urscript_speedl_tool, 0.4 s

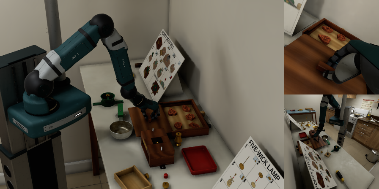R 28 1190 1785, -7 96 26, 98 2 18, 11, tips 15 33 124, 21 58 126, 4 59 125. Base. Camera 1245, 0 51 86, 100 1 0

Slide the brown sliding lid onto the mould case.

speedl(in_tool([0.002, 0.047, -0.003, 0.00, -0.03, 0.00]), a=5)
rq_move(255)
set_thumb([0.000, 0.000, 0.000])
set_index([0.000, 0.000, 0.000])
set_middle([0.000, 0.000, 0.000])
set_base([0.000, 0.000, 0.000])
